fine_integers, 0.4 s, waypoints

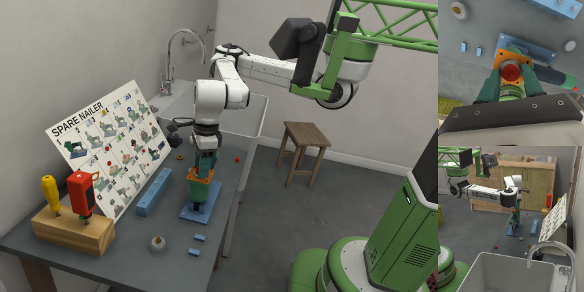R 652 270 175, 0 0 -100, 53 -84 0, 43. Base. Camera 465 900 657, 19 -83 -52, -95 -29 11
65173,26978,17500,30135,8737,-21,4303,0,0,0

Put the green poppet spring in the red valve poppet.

66027,25306,20702,30514,7311,-21,2703,2,-2,-3
